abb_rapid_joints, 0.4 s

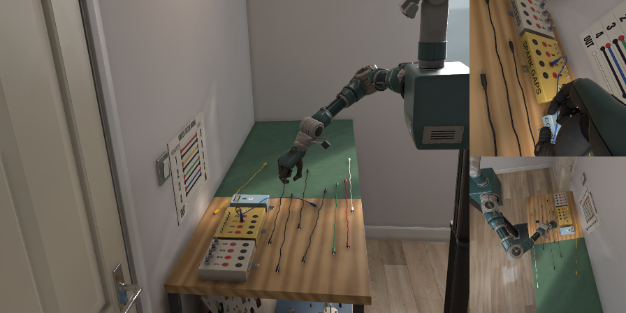R joints 68 69 -98 110 59 -30 7, 490 -225 128, 8 -9 -99, 72 70 0, 10, tips 18 30 106, 18 65 108, 6 44 74, -10 40 66, -21 39 59. Torso joints 875. Base. Camera 318 1413 851, 21 -91 -34, -98 -20 -8
MoveAbsJ [67.6,69.4,-97.8,109.5,59.1,-29.8,6.9], vmax, fine, tool0;
g_MoveTo 9.9;
Set_thumb [17.6,29.5,106.1];
Set_index [17.8,65.0,107.8];
Set_middle [5.9,43.9,73.7];
Set_ring [-9.9,40.0,66.1];
Set_little [-21.0,39.1,59.3];
Set_torso [875.3];
Set_base [0.0,0.0,0.0];

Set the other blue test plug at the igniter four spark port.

MoveAbsJ [60.4,74.6,-94.9,97.8,111.5,-28.2,-36.5], vmax, fine, tool0;
g_MoveTo 10.2;
Set_thumb [17.5,29.1,106.4];
Set_index [17.4,65.1,107.5];
Set_middle [5.7,44.1,73.8];
Set_ring [-9.9,39.9,66.0];
Set_little [-21.6,38.8,59.5];
Set_torso [873.9];
